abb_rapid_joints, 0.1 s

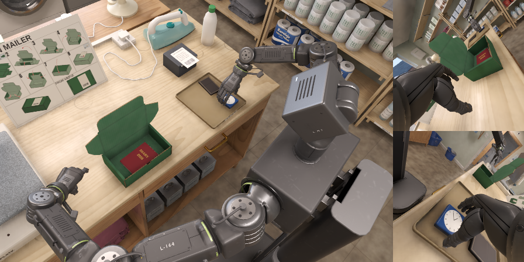R joints 75 69 -101 85 128 -58 -92, 452 -336 889, 0 0 -100, 3 100 0, 74, tips 13 -4 105, 18 82 105, 3 83 105, -10 83 102, -23 83 89. L joints 73 66 -89 68 148 -59 -96, 555 360 978, 22 -25 -94, -30 90 -31, 40, tips 12 -3 105, 13 -75 105, 5 -37 62, -8 -34 55, -18 -33 50. Torso joints 776. Base. Camera 49 502 1945, 31 -47 -83, -76 -65 9
T_ROB_R: MoveAbsJ [74.8,68.8,-101.2,85.2,128.2,-58.2,-91.5], vmax, fine, tool0;
T_ROB_R: g_MoveTo 73.9;
T_ROB_R: Set_thumb [12.5,-4.0,104.7];
T_ROB_R: Set_index [17.5,82.3,105.1];
T_ROB_R: Set_middle [3.4,82.5,105.2];
T_ROB_R: Set_ring [-10.3,83.2,102.2];
T_ROB_R: Set_little [-23.0,82.6,88.6];
T_ROB_L: MoveAbsJ [73.5,66.2,-88.6,68.5,147.6,-58.7,-96.0], vmax, fine, tool0;
T_ROB_L: g_MoveTo 40.3;
T_ROB_L: Set_thumb [12.3,-3.1,104.6];
T_ROB_L: Set_index [12.6,-75.3,105.5];
T_ROB_L: Set_middle [5.3,-36.6,62.2];
T_ROB_L: Set_ring [-8.1,-34.1,55.4];
T_ROB_L: Set_little [-17.6,-32.9,50.2];
Set_torso [776.4];
Set_base [0.0,0.0,0.0];

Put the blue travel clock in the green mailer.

T_ROB_R: MoveAbsJ [73.1,67.8,-101.1,83.7,128.6,-57.1,-93.0], vmax, fine, tool0;
T_ROB_R: Set_thumb [12.6,-4.1,104.3];
T_ROB_R: Set_index [17.4,82.6,105.0];
T_ROB_R: Set_middle [3.4,82.7,105.2];
T_ROB_R: Set_ring [-10.0,82.8,102.2];
T_ROB_R: Set_little [-22.9,82.6,88.6];
T_ROB_L: g_MoveTo 40.1;
T_ROB_L: Set_thumb [12.4,-3.2,104.7];
T_ROB_L: Set_index [12.7,-75.4,105.7];
T_ROB_L: Set_middle [5.3,-36.7,62.7];
T_ROB_L: Set_ring [-8.1,-33.7,55.4];
T_ROB_L: Set_little [-17.3,-32.9,50.4];
Set_base [0.0,0.1,0.0];
